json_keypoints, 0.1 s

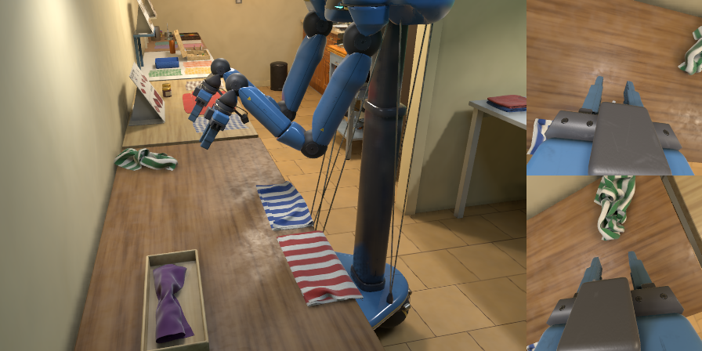R 580 -240 1018, 51 -14 -85, -26 -97 0, 50. L 561 72 1017, 53 0 -85, 0 -100 0, 40. Base. Camera 629 1485 1540, -17 -89 -42, -98 19 -2
{"right": {"points": [518.7, -223.8, 1120.1, 589.3, -206.2, 1018.5, 571.2, -274.1, 1018.4]}, "left": {"points": [497.2, 71.5, 1118.8, 560.7, 41.9, 1016.9, 560.5, 101.8, 1017.0]}, "base": [0.0, 0.0, 0.000]}

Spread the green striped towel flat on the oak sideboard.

{"right": {"points": [519.1, -223.6, 1118.9, 584.2, -224.9, 1017.0, 577.1, -254.3, 1017.3]}, "left": {"points": [496.5, 71.9, 1118.9, 559.9, 42.0, 1017.0, 559.9, 101.9, 1017.1]}, "base": [-0.1, 0.2, 0.000]}
